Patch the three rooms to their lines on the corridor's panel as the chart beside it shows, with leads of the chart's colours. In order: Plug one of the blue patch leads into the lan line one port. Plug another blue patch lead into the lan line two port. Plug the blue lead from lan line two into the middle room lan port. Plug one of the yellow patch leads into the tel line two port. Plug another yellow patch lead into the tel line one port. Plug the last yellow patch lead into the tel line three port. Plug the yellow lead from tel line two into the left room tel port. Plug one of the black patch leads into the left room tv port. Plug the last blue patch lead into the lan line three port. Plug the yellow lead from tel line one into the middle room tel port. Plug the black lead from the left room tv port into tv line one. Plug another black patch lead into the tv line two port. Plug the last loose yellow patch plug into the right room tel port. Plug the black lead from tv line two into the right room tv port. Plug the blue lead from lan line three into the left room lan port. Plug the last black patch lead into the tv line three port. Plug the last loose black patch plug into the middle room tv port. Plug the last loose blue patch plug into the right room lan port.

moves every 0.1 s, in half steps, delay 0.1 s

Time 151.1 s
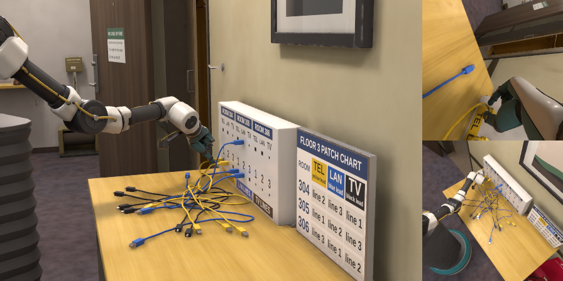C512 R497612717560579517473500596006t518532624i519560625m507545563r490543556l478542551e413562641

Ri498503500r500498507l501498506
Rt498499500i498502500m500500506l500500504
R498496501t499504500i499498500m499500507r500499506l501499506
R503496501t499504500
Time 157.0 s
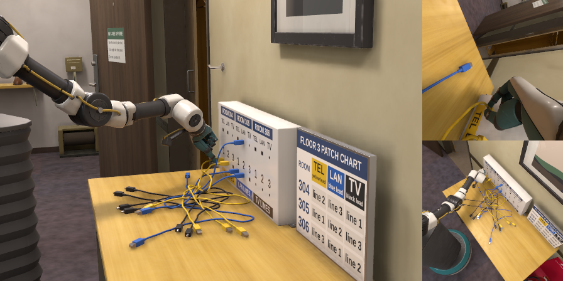C512 R499611718557580516474500596001t518534624i517559624m506543570r490540562l478539556e416558643

R481454484500502500500t499496500i500504500r500500502l501500502
R476440468500508500500t500501500i500499500r500500501
R475440448500518500500
R476444430500528500500i500498500
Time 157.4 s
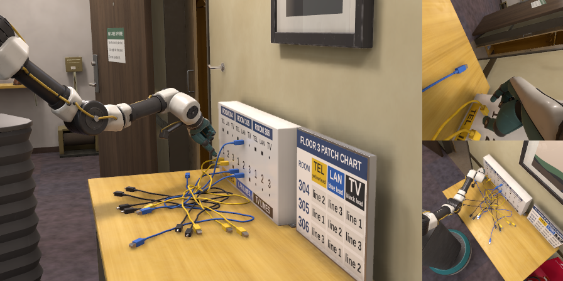C512 R497603715558580515476500597018t515524624i515571625m506544574r490540566l479539560e412564639

R480452418499534498500
R484458413499536498500
R486468412500538500500
R490474412500538500500
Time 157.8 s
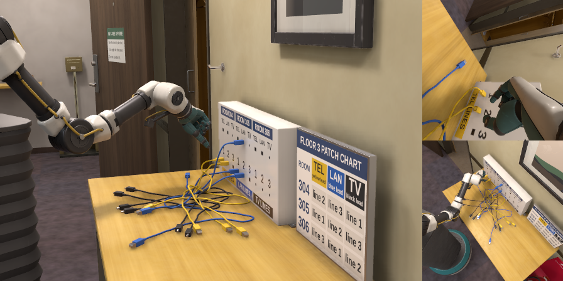C512 R493594698560580502497500600016t515525624i515569625m506544574r490540566l479539560e404574631

R492480411499538498500
R492484411497536499500
R491488409497536499500
R494490410499536498500
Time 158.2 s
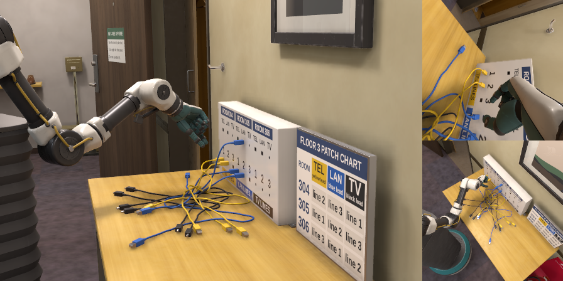C512 R491590679559580486523500597016t515525624i515569625m506544574r490540566l479539560e400580622

R494494410499538498500
R495496409500538500500
R494498407498536501500
R495500409497536499500
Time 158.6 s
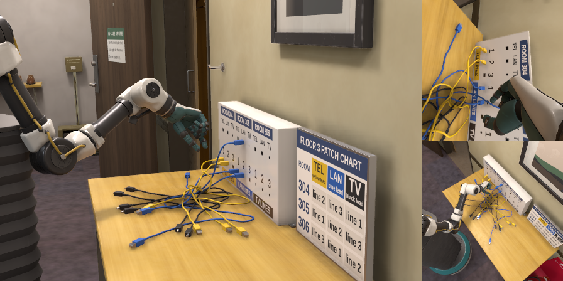C512 R490589660553580472548500588016t515525624i515569625m506544574r490540566l479539560e397584611

R496502411499536498500
R498506409499536498500
R499510407499538498500
R497514408498538501500
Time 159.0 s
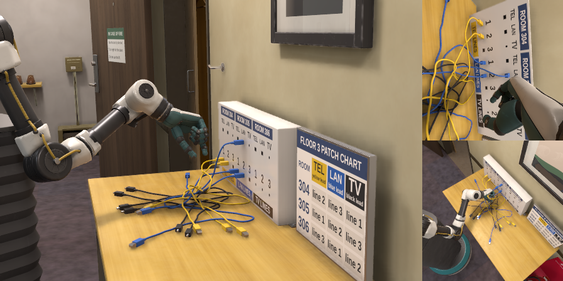C512 R490590641545579459568500573016t515525624i515569625m506544574r490540566l479539560e398585598

R498516409498536501500
R499518411497536499500
R500524408497538499500
R501530410500538500500
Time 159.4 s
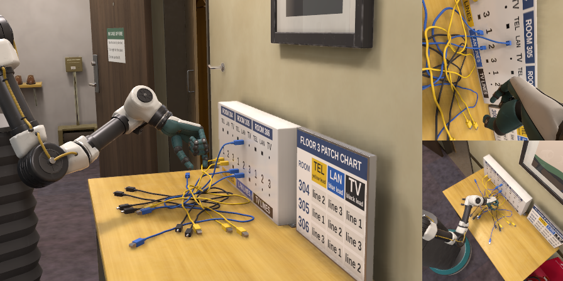C512 R490594621532579448585500553016t515525624i515569625m506544574r490540566l479539560e399583583

R502538412500536500500
R501548415499534498500
R501552429497528499500
R500556446498516501500
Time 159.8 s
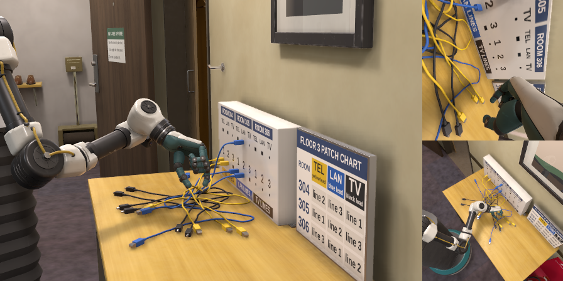C512 R490604600517579441596500527016t515525624i515569625m506544574r490540566l479539560e400578569

R499550468500506500500
R497544483
R497528495
R498512501
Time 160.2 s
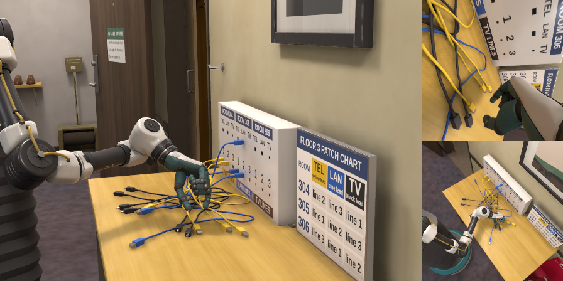C512 R490613594514579440597500522016t515525624i515569625m506544574r490540566l479539560e398578566

hold
hold
hold
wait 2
R500516500500492500500
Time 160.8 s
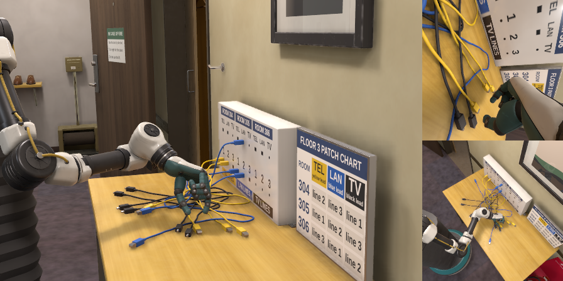C512 R490615594514579440597500523016t515525624i515569625m506544574r490540566l479539560e397578566

R502536499500486500500
R502540499
R504530502500496500500
R503518505
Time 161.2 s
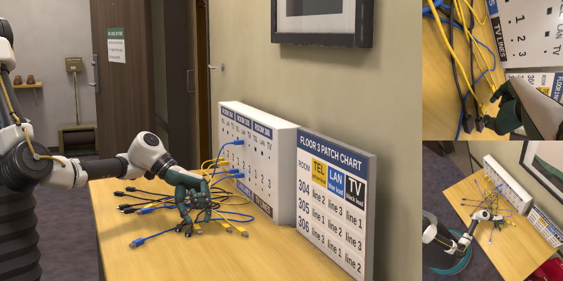C512 R490622593517579441596500529016t515525624i515569625m506544574r490540566l479539560e396578566

R503510505
R505502504
R507502503
R509504504
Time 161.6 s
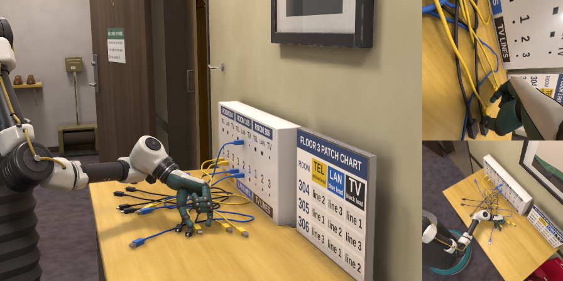C512 R491624594517579441596501529017t514524624i515569625m506544574r490540566l479539560e396579568

R512506504
R512506504
R509506504t502502501
R504504502
